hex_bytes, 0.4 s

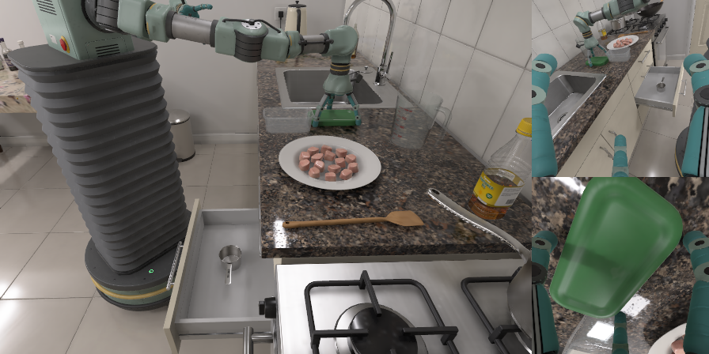R 232 439 968, 2 100 0, 4 0 -100, 142, tips 0 -82 147, 71 41 147, -71 41 147. L -286 224 1431, 52 16 -84, -80 -24 -54, 142, tips 0 82 147, 71 -41 147, -71 -41 147. Camera 1377, 0 58 82, 100 0 0

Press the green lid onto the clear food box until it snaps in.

7FB7F88078008008000008008008008008008008008008007FE7FB7FB800800800000800800800800800800800800800
